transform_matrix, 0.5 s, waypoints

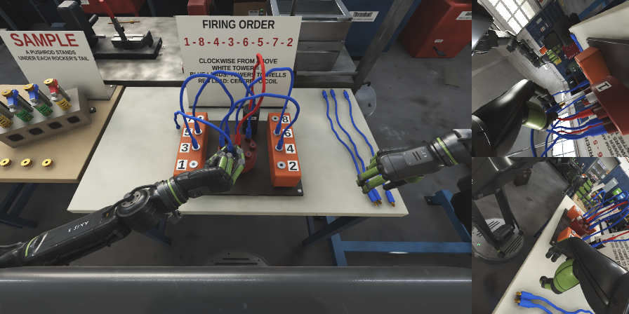R 294 -354 973, 0 0 -100, -1 100 0, 40, tips 15 19 124, 24 75 126, 6 75 125, -10 40 66, -21 39 60. L 348 11 1051, 92 -39 2, 39 91 -13, 8, tips 15 -35 124, 24 -58 126, 5 -58 125, -10 -43 56, -22 -41 51. Base. Head 0 57. Camera 90 -1 1428, 54 0 -84, 0 -100 0
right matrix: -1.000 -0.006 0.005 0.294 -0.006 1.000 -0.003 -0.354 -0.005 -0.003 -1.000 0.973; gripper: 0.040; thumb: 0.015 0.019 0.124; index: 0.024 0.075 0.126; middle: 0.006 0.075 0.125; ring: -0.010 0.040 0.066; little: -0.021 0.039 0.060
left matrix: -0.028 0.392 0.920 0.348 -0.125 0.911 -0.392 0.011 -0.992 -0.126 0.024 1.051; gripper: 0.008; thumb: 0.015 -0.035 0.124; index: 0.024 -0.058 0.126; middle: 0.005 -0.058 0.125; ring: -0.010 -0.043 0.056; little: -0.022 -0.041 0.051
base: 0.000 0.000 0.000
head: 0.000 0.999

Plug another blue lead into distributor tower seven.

right matrix: -1.000 -0.006 0.004 0.295 -0.006 1.000 -0.002 -0.355 -0.004 -0.002 -1.000 0.972; thumb: 0.015 0.018 0.124; middle: 0.006 0.074 0.125
left matrix: -0.045 0.075 0.996 0.394 -0.066 0.995 -0.078 -0.040 -0.997 -0.069 -0.039 1.065; gripper: 0.000; thumb: 0.023 -0.080 0.096; index: 0.019 -0.033 0.113; middle: 0.005 -0.035 0.111; little: -0.021 -0.041 0.052
